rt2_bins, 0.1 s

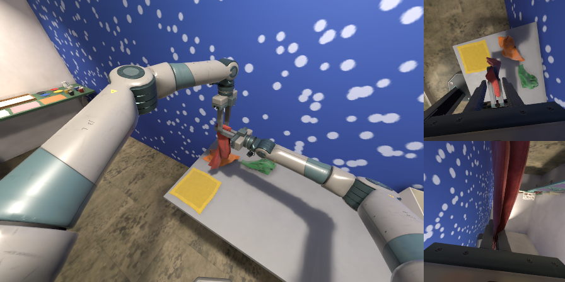R 752 4 423, 57 82 0, -82 57 0, 7. L 733 -24 451, 0 0 -100, 82 -58 0, 45. Base. Head 3 40. Camera 143 3 852, 76 4 -65, 5 -100 0

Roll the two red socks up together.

0 128 128 128 128 128 128 245 128 128 128 128 128 128 164 128 128 128 128 128
